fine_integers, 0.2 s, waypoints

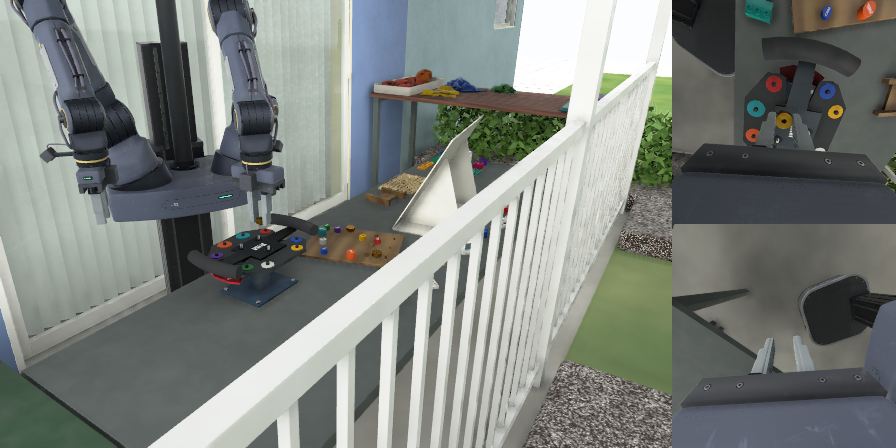R 321 -262 158, 0 0 -100, -96 28 0, 27. L 487 51 154, 0 1 -100, 83 55 0, 23. Base. Camera 1523 -305 597, -81 43 -39, 47 88 0
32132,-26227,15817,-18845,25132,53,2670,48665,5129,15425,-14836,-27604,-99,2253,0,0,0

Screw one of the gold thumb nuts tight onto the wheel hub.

32127,-26202,15825,-18851,25141,33,2670,48737,4812,15091,-14859,-27633,-53,0,1,-2,-3
